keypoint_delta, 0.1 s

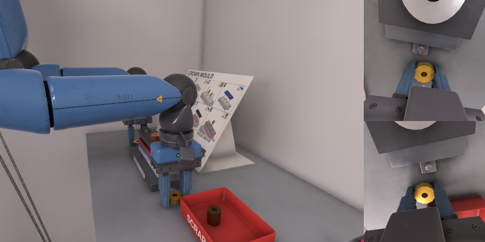R -8 282 429, 0 100 0, 92 0 40, 35. L -149 282 755, 0 100 0, -92 0 -40, 33. Base. Camera 1159, 1 26 97, 100 -3 0

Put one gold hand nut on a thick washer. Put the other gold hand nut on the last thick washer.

R500478501512501505488501495 L500476499511501505491500496 B500500500
